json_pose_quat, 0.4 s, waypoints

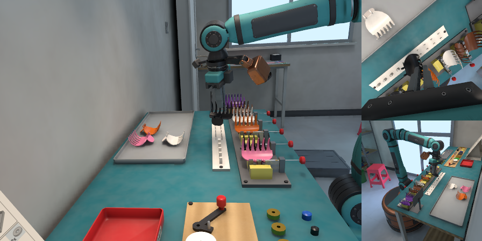R 415 -258 137, -15 -13 -98, -73 -66 20, 8. Camera 826 580 365, -29 -91 -29, -95 32 -5
{"arm": {"position": [0.415, -0.258, 0.137], "rotation": [0.090, 0.910, -0.403, -0.043], "gripper": 0.008}}

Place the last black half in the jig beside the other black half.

{"arm": {"position": [0.384, -0.150, 0.135], "rotation": [0.182, 0.954, -0.234, -0.048], "gripper": 0.000}}
